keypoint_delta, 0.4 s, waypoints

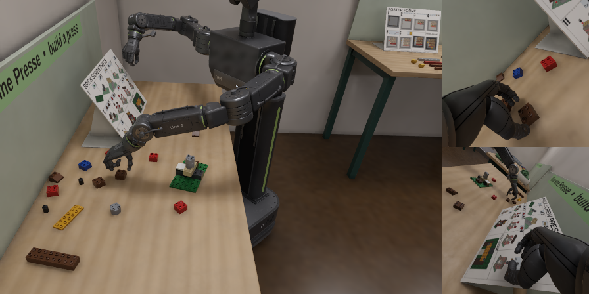R -362 535 1424, 0 100 1, -19 1 -98, 7, tips 15 26 91, 15 54 92, 5 37 63, -9 34 55, -18 33 50. L -295 691 857, 0 100 0, 100 0 -2, 44, tips 13 -11 104, 20 -67 105, 5 -67 105, -8 -34 55, -18 -33 50. Base. Camera 737, 4 56 83, 100 -8 0

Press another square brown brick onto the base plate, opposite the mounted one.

R500500500499500495501500504t500499500i500499500m500500500r500500500l500500500 L497526504505501498496501499t500500500i500500500m500500500r500500500l500500500
